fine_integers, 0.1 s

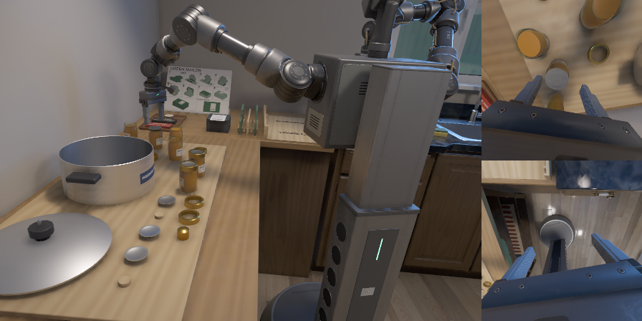R 354 -160 335, 0 0 -100, 0 -100 0, 110. L 447 706 144, 0 -1 -100, -77 64 -1, 74. Base. Camera -896 619 508, 91 -20 -37, -19 -98 7
35370,-16033,33541,-31398,5,1,11000,44737,70560,14357,13364,-28389,122,7368,0,0,0

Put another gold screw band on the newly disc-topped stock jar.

35288,-15994,33580,-31397,4,-19,11000,40065,71738,16132,13220,-28447,135,7814,-3,0,1
